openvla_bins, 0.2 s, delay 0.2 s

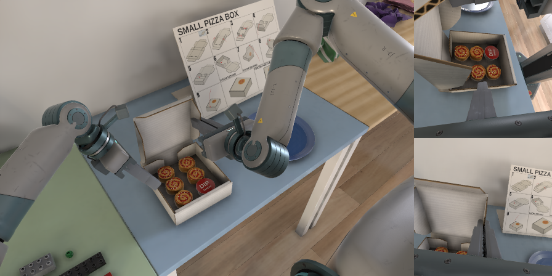R -24 -41 792, -52 -29 80, 83 -39 40, 3. L -131 111 755, 54 56 63, 54 35 -76, 0. Base. Camera 1421, 1 -70 -71

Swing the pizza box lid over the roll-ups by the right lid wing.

137 145 127 128 128 128 8 128 128 128 128 128 128 1 128 128 128
